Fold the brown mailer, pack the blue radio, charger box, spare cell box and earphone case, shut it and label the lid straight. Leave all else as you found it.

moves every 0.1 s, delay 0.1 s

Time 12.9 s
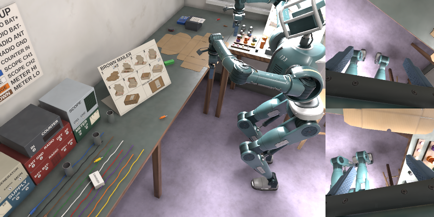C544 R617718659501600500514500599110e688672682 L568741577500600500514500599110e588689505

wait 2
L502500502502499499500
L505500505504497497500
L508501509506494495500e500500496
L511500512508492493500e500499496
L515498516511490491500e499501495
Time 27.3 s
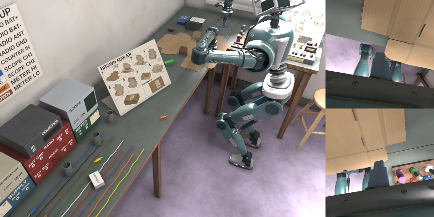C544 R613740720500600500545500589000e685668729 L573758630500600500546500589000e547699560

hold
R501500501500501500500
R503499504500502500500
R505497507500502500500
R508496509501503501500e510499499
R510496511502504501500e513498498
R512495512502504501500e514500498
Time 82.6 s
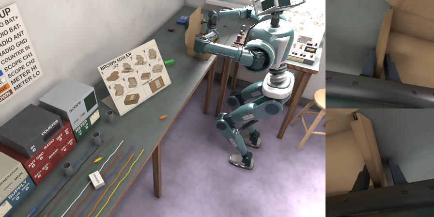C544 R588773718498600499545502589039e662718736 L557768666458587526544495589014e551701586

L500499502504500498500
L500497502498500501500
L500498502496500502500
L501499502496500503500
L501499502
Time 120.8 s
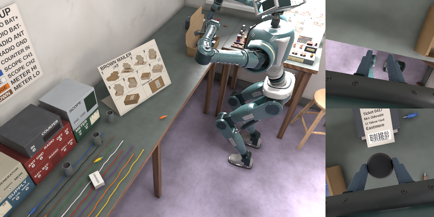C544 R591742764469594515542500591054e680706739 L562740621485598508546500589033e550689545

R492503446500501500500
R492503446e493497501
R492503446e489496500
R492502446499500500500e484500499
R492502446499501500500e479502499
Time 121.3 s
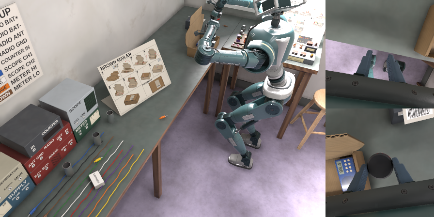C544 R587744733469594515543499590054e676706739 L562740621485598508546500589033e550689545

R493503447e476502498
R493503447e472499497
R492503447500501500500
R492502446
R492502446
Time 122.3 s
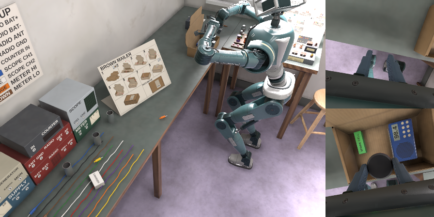C544 R580747680470594516545500589054e642707730 L562740621485598508546500589033e550689545

hold
hold
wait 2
R500500501
R499500501
hold
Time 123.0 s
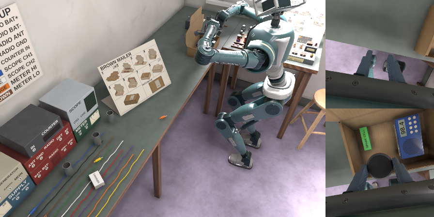C544 R579747677470594516545500589054e640707728 L562740621485598508546500589033e550689545

hold
hold
R493511503
R487523506500499500500
R488531506e501512500
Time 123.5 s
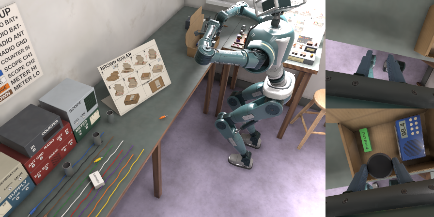C544 R577750678470594516545500589054e640707728 L562739621485598508546500589033e550689545

R493532504
R497531502
R499529501
R500522500
R500517500
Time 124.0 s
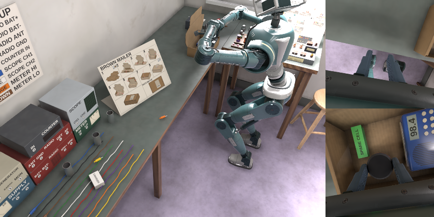C544 R575766679470594515544500590054e640715728 L562740621485598508546500589033e550689545

R500514500
R500513500
R500508500
hold
hold
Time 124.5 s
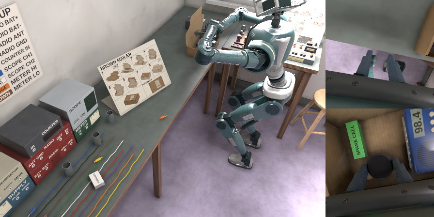C544 R575770679469594515544500590054e641718728 L562739621484598508546500589033e550689545

R500507500500499499510
hold
hold
hold
R500494500
R500485500
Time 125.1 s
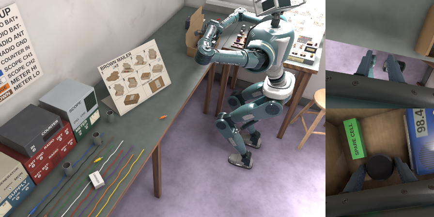C544 R575772679470594515544500590064e641718728 L562739621485598508546500589033e550689545

R500473500
R500463500e498481502
R500457500e497477501
R500455500e497475501
R509463508499500499500
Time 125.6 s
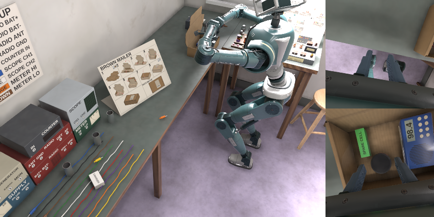C544 R575754679469594515544500590064e640708728 L562739621485598508546500589033e550689545

R524477523498501496500
R536487534496501493500
R540492537494502488500
R540492536493502485500
R541492537492502484500
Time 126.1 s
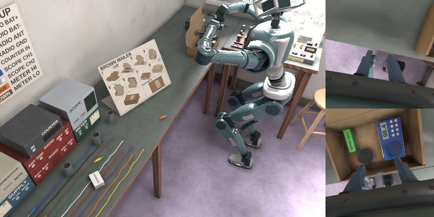C544 R589744693482598509546500589064e658705736 L562739621485598508546500589033e550689545

R541492537493501487500e541494508
R540491538495501490500
R531493529497501494500
R516497514
hold
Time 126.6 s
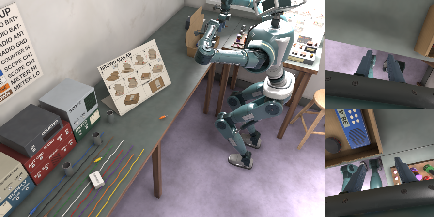C544 R607740709499600500547501588064e675704739 L562739621485598508546500589033e550689545

R499500500501500499500
hold
hold
hold
B501502500
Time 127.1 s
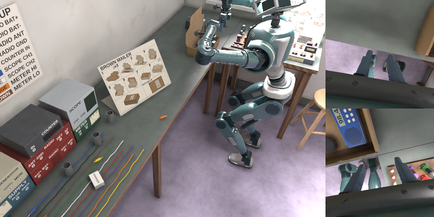C544 R608740710500600500547500588064e675704739 L562740621485598508546500589033e550689545

B501505500
B501509500
B501511500
B501514500
B502516500
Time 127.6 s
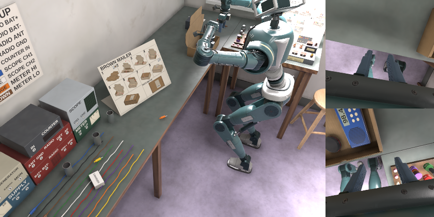C544 R606740707500600500547500588064e673704736 L560739618485598508546500589033e548689542

B502519500
B502521500
B502524501
B503526501
B503528500
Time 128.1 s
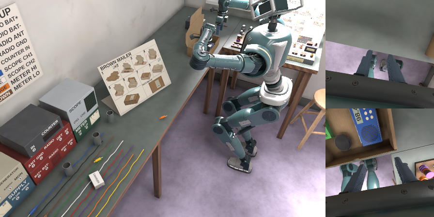C544 R599740698500600500547500588064e667704727 L554739608484598508546500589033e542689534

B503530500
B503532500
B504534500
B504536500
B504537500
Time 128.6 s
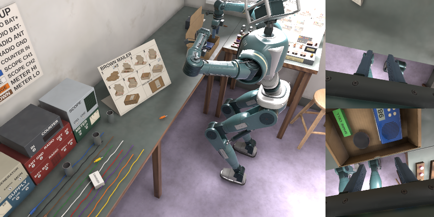C544 R589740683500600500547500588064e656704711 L543740593485598508546500589033e531689517

B503538500
B504539500
B504540500
B504541500
B504541501
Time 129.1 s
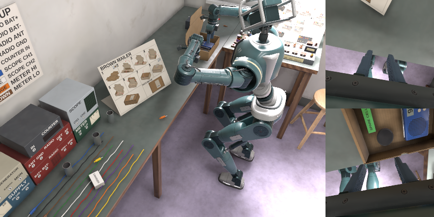C544 R577740665500600500547500588064e644704694 L532740576485598508546500589033e520689500

B504541501
B504541500
B504541500
B504541500
B504541500
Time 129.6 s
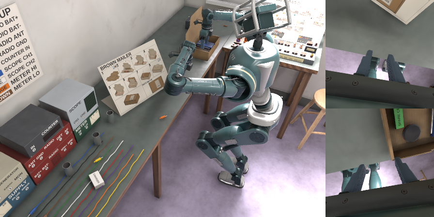C544 R566740649500600500547500588064e634704679 L521739559485598508545500589033e510689485

B504540500
B504539500
B504538500
B504537500
B504535500
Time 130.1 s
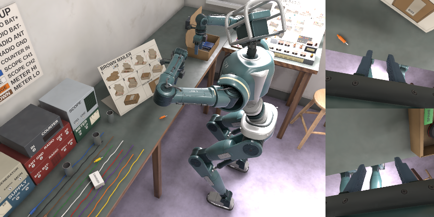C544 R554740630500600500547500588064e621704658 L508740540485598508546500589033e496689464

B503533500
B503532501
B503530501
B503528500
B503526500
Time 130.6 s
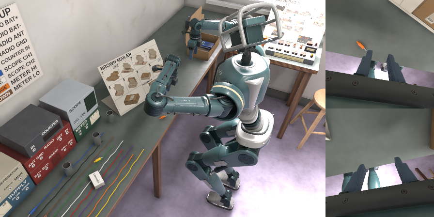C544 R545740617500600500547500588064e613704647 L500740528485598508545500589033e489689453

B502523500
B502521500
B502518500
B502516500
B501513500
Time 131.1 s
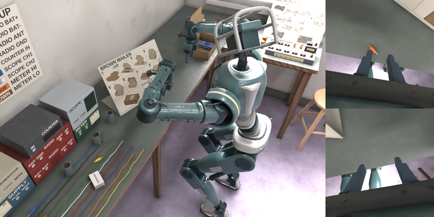C544 R539740608500600500547500588064e606704637 L493740518485598508545500589033e482689443

B501511500
B501508500
B501505500
hold
hold
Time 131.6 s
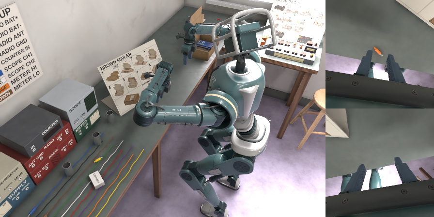C544 R536740604500600500547500588064e603704633 L491740515485598508545500589033e479689438

hold
hold
L488502482500500500540
L476504463500500500540
L470505453500502500540
